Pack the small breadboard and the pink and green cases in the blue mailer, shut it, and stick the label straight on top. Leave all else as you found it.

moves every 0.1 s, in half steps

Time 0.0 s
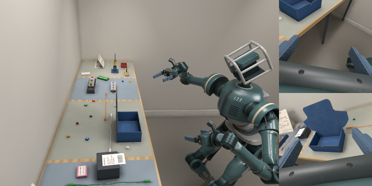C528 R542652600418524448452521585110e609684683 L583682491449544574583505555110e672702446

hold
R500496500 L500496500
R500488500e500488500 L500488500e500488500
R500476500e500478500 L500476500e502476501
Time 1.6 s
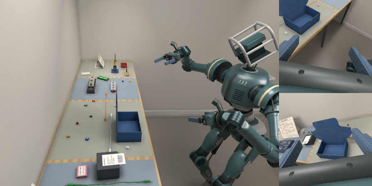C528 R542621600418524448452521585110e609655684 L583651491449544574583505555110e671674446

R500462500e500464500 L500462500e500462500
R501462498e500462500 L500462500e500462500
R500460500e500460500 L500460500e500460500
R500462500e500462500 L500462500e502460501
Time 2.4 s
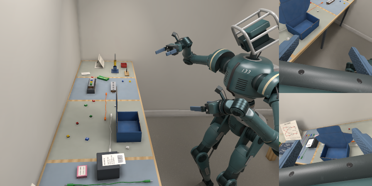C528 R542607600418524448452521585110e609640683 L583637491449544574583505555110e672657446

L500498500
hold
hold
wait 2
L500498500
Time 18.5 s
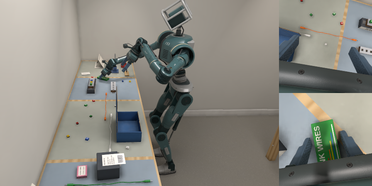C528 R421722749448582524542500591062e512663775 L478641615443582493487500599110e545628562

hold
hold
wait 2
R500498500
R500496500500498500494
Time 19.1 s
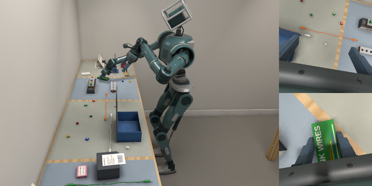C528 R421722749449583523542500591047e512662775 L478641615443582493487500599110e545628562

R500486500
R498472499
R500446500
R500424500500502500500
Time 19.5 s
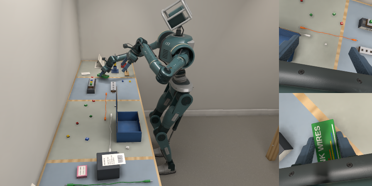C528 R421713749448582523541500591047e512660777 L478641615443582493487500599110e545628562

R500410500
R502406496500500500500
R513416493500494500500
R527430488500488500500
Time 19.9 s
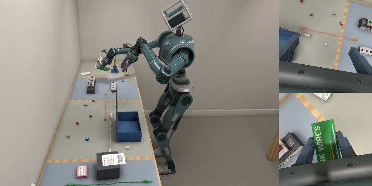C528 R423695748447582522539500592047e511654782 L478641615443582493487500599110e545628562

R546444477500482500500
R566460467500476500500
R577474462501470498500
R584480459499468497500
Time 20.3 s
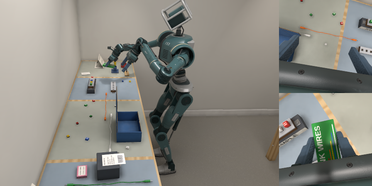C528 R437686742444582512520500598047e516651791 L478641615443582493487500599110e545628562

R587482457499466497500
R590482456500466500500
R584484459500468500500
R575486463499470497500
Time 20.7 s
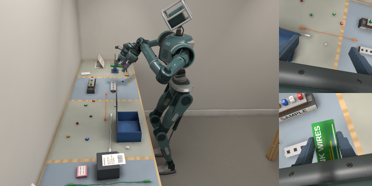C528 R456682733443582498496500600047e523649799 L478641615443582493487500599110e545628562

R554488472499478497500
R535494482498488499500
R516498491500494500500
hold
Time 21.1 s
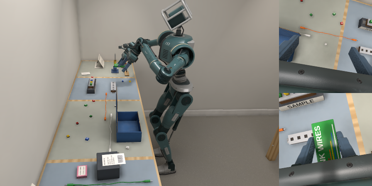C528 R463680730443582493487500599047e526647801 L478641615443582493487500599110e545628562

hold
hold
B500500497
B501498488
B502495476
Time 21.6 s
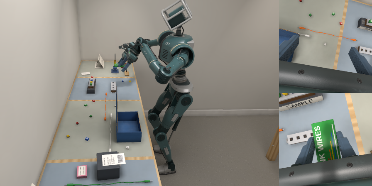C528 R463680732443582494489500599047e527647802 L477641617443582494489500599110e543628562

B503492463
B504489452
B505487442
B505486434
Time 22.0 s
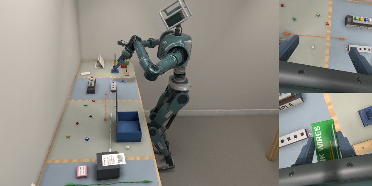C528 R468680753443582502503500600047e542647814 L466641637442582502503500600110e524628574

B505485429
B505484426
B506484424
B506484425
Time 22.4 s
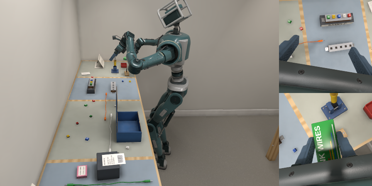C528 R483680785445582514525500597047e568647828 L455641672444582514525500597110e498628598

B505485428
R501500498 B505486435
B504488443
B504490452
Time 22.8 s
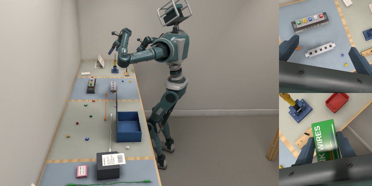C528 R502680810449582525544500590047e594647835 L452641706448582525544500590110e479628624

B503492462
B502495474
B501497487
B501499494
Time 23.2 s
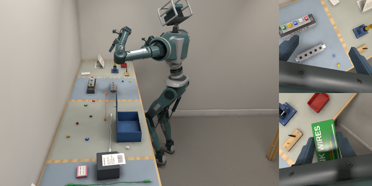C528 R512680819451582529551500586047e606647836 L453641720451582530551500586110e472628636

B502499488
B505498475
B508495463
B510494452
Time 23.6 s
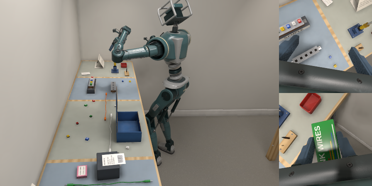C528 R518680825453582533557500582047e613648836 L453641730453582533557500582110e467628645

B511493442
B512492434
B513491430
B514491425
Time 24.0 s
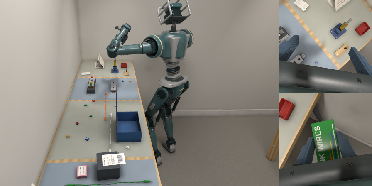C528 R540680841460582541572500570047e635647834 L457641760460582542572500570110e454628675

B515491423
B515491425
B514491428
B513492433
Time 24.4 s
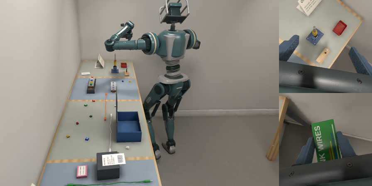C528 R568680855471582549586500551047e659647826 L469641795471582549586500551110e447628712

B511493439
B510494448
B508495459
B506496470
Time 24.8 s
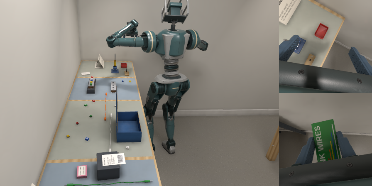C528 R590680860479582553593500537047e675647817 L483641817479582554593500537110e447628739

B503498482
hold
hold
hold
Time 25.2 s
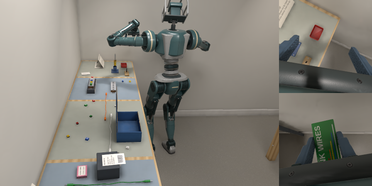C528 R594680861481582554594500534047e678648814 L485641821481582554594500534110e448628744

hold
hold
hold
L489504496500496500467
L478508490500488500500
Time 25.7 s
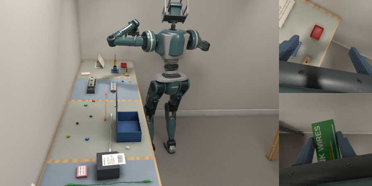C528 R594680861481582554594500534047e677648814 L485641821480582554594500535107e447628743

L459516482500480500500
L441524475500472500500
L429528471500466500500
L428528470500464500500
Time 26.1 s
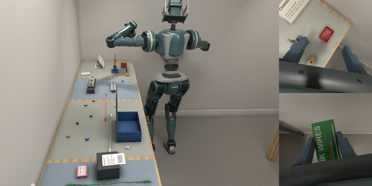C528 R594680861481582554594500534047e677647814 L473646816470582549585499553077e445629735

L426528469500464500500
L428528470500464500500
L426530469500462500500
L429530468499464502500
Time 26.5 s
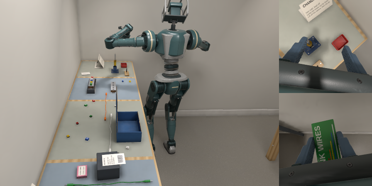C528 R594680861481582554594500534047e677647814 L459651810459582541570499571077e444629725

L428530465497464501500
L427528467500464500500
L429528468500464500500
L430528466500464500500
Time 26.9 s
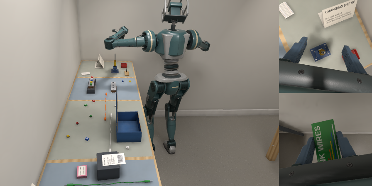C528 R594680861481582554594500534047e677647814 L441658801449582526545500589077e444628718

L431528467500464500500
L430528469499464502500
L429530468499464502500
L430532466500464500500
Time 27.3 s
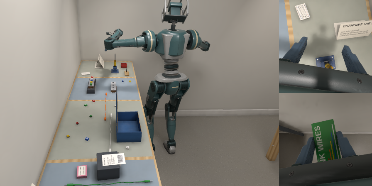C528 R594680861481582554594500534047e677647814 L425665794443582511519500598077e444628715

L432536465500466500500
L433542468500470500500
L434550471500474500500
L435558469500476500500
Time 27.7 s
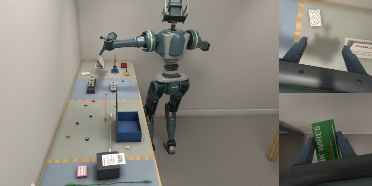C528 R594680861481582554594500534047e677647814 L411674787443582497495500600077e445629713

L437568470500480500500
L436574472499482502500
L436576472499482502500
L437576473500484500500
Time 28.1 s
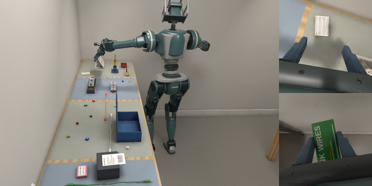C528 R594680861481582554594500534047e677647814 L396690780444582488480500598077e445633715

L440574472500486500500
L445568475500486500500e504518523
L459550482502490501500e502516522
L475530491502494501500
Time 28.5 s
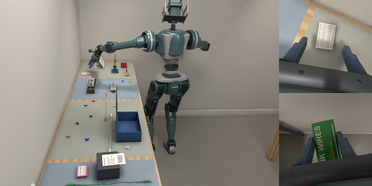C528 R594680861481582554594500534047e677648814 L385704775445582483470500595077e446637720

L489514494
hold
hold
L489510499500498500493
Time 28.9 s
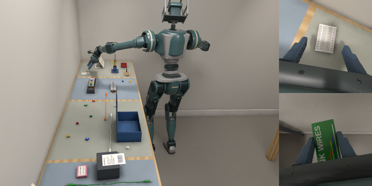C528 R594680861481582554594500534047e677648814 L383706774445582483469500595077e446638720

L479522497500496500500
L468538496500496500500
L463548496499496502500
L471550495
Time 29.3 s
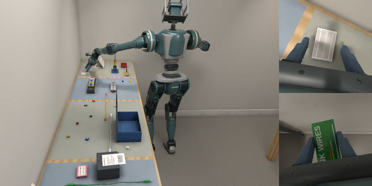C528 R594680861481582554594500534047e677648814 L378712773446582481467500594070e448643727

L481544497
L489536496500500500500
L495528497
L498516499
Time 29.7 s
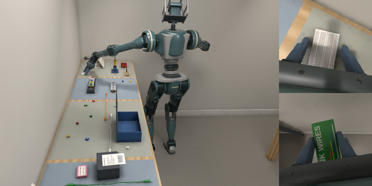C528 R594680861481582554594500534047e677648814 L374722773446582480466500594070e450648732

L498504499
hold
L500500500500500500481
hold
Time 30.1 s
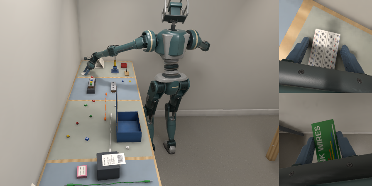C528 R594680861481582554594500534047e677648814 L374722772446582480466500594068e450648732

hold
hold
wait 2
L500498500500500500495
L499486502
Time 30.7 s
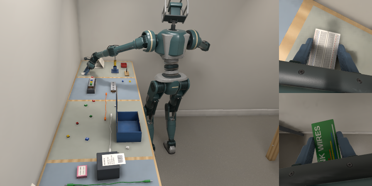C528 R594680861481582554594500534047e677648814 L374722772446582480466500594054e450648732

L499468502
L498438499
L500414500
L502400501
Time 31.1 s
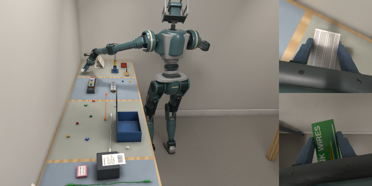C528 R594680861481582554594500534047e677648814 L374710773446582480466500594054e447642727

L506400506500502500500
L515410515500508500500
L529422527500516500500
L546432541500524500500
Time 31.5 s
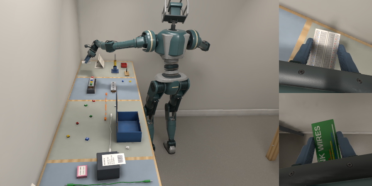C528 R594680861481582554594500534047e677648814 L377690776444582484472500596054e445635721

L560444553498530499500
L568450560499534497500
L569454561501536498500
L571454562500536500500
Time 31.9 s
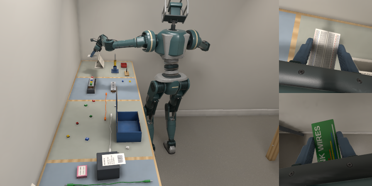C528 R594680861481582554594500534047e677648814 L391678788443582498497500600054e445631718

L573454563500538500500e498486504
L573452563501536498500
L571452562501536498500
L573454563500538500500
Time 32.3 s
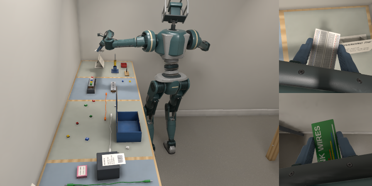C528 R594680861481582554594500534047e677647814 L405669800444582512521500598054e444629720

L574454561500536500500
L576454557500536500500
L581456551500536500500
L588462539501536498500
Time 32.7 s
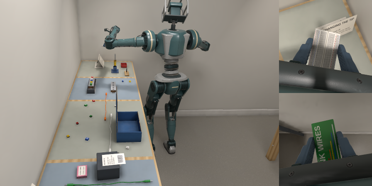C528 R594680861481582554594500534047e677647814 L422659813449582527547501588054e444629726

L591464529501534498500
L599468520500534500500
L601472512500534500500
L604474506499534497500
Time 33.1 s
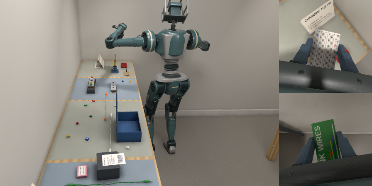C528 R594680861481582554594500534047e677647814 L445651819459582541571501570054e445629730

L605474505499532497500
L605472505500532500500
L606474505500534500500e504492534
L602476505500532500500
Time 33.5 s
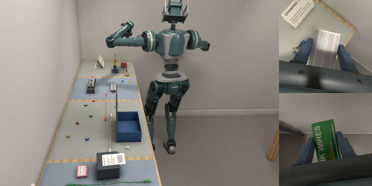C528 R594680861481582554594500534047e677647814 L469645821471582550586500551054e446628736

L593478505498530499500
L569482503499522497500
L542488502501514498500
L521494500
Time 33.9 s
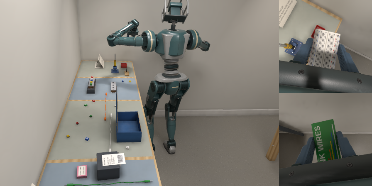C528 R594680861481582554594500534047e677647814 L484641822480582553594500535054e447627744

hold
hold
hold
B498501503
B491504511
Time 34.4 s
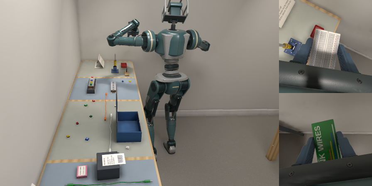C528 R594680861481582554594500534047e677647814 L485641821480582554594500535054e447627744

L498500499 B481507522
B470511534
B461514545
B453517555
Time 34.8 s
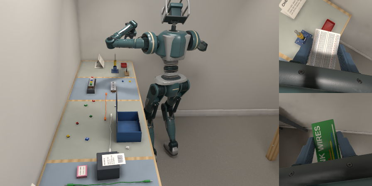C528 R581680849476582551590500543047e669647811 L476641799475582551590500544054e447627718

B447518562
B442519567
B439520570
B437521573
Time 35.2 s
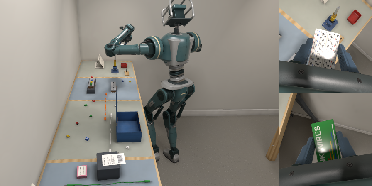C528 R559680820466582545580500560047e652648801 L466641751465582546579500561054e453627665

B438521573
B440520571
B443518566
B448517560
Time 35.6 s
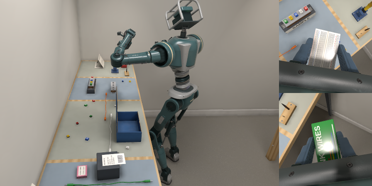C528 R542680786457582537565500576047e637648787 L466641697456582537564500576054e472627612

B456515551
B464513543
B473510532
B483507520
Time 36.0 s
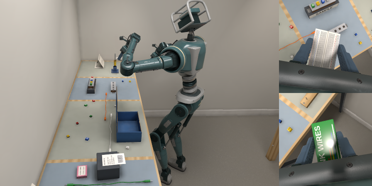C528 R535680762452582531554500584047e629648777 L472641665452582531554500584054e489627581

B493503509
B499502504
B498505506
B495510511
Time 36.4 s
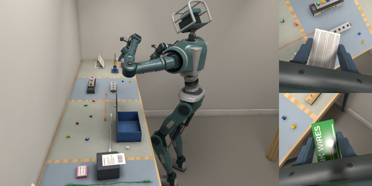C528 R533681759451582530552500585047e627647775 L473641660451582529552500586054e492627576

L501498494500500500500 B492514517
B489517522
B487521527
L500500500 B485524531
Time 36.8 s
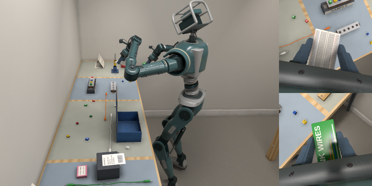C528 R527680746450582527547500588047e619647767 L472641643449582526546500589054e497627561

B483528535
B481530538
B480532541
B479533543
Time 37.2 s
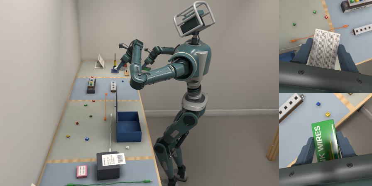C528 R516680721447582521536500593047e606648753 L474641613447582520536500593054e508627534

B478535546
B477536547
B477537548
B477537547
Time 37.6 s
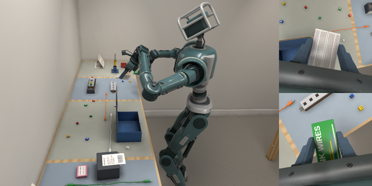C528 R507680689445582513523500597047e591648734 L481641576444582512522500598054e526627502

B477537547
B478536546
B478535545
B479533543
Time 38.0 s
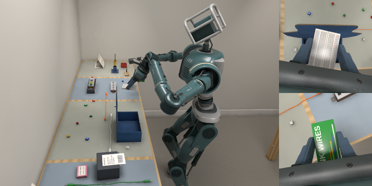C528 R503680656443582505509500600047e580648712 L493641540443582504508500600054e547627474

B480531541
B482529538
B484526534
B486523530
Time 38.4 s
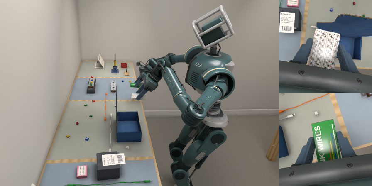C528 R503680629443582499497500600047e573648694 L507641513443582498496500600054e569627453

B488521526
B490517521
B492513516
B495509511
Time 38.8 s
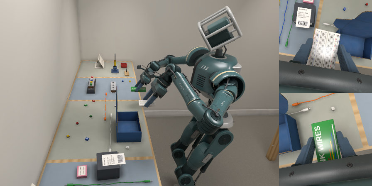C528 R505680613443582495490500600047e570648683 L516641497443582494490500599054e582627443

B498505506
L499500502
hold
hold
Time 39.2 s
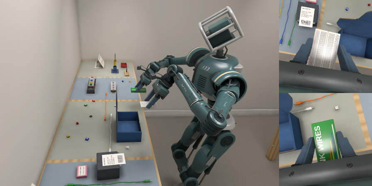C528 R505680611443582494489500599047e569647681 L517641496443582493488500599054e584627441

hold
hold
R495502488
R490506472
